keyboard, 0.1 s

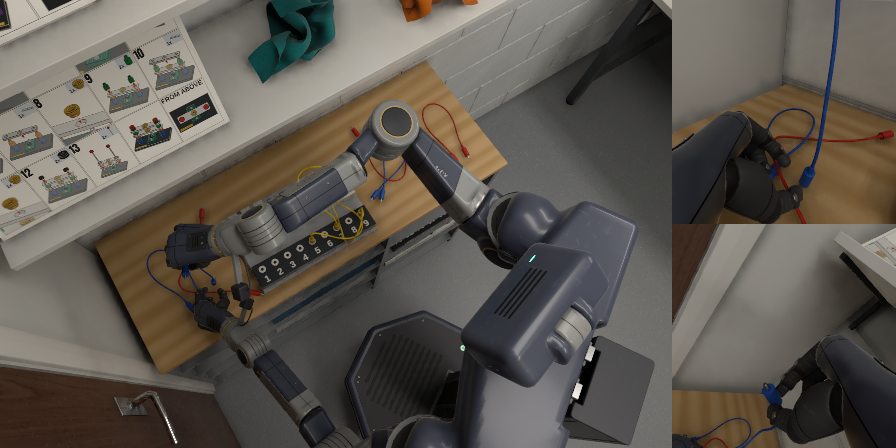R -288 1038 268, -29 96 -1, -95 -30 -3, 2, tips 16 34 124, 16 57 126, 7 45 63, -10 43 56, -22 42 52. L -312 1403 292, -11 71 70, 98 19 -3, 12, tips 15 -28 124, 16 -65 125, 6 -43 74, -10 -40 66, -21 -40 59. Base. Camera 1444, 1 95 32, 100 -1 0

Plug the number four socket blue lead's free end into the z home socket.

R> x2 L> f2 w7 x1
